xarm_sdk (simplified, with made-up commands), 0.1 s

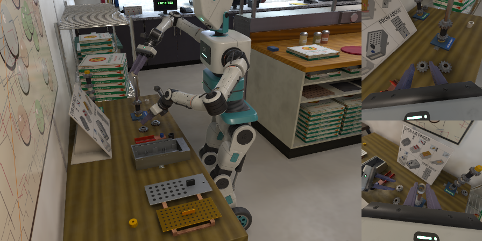R 536 -117 290, 59 39 -70, 55 -84 0, 27. L 501 83 74, 50 -49 -71, -70 -72 0, 50. Base. Camera 583 1548 818, -16 -87 -46, -98 20 -3
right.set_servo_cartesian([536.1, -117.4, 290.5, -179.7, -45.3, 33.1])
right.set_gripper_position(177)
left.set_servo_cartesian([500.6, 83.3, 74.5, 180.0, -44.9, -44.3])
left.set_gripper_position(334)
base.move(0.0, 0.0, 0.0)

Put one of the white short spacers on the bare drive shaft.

right.set_servo_cartesian([536.3, -118.0, 275.0, -179.7, -45.3, 33.1])
right.set_gripper_position(1)
left.set_servo_cartesian([500.6, 83.3, 74.6, 180.0, -44.8, -44.2])
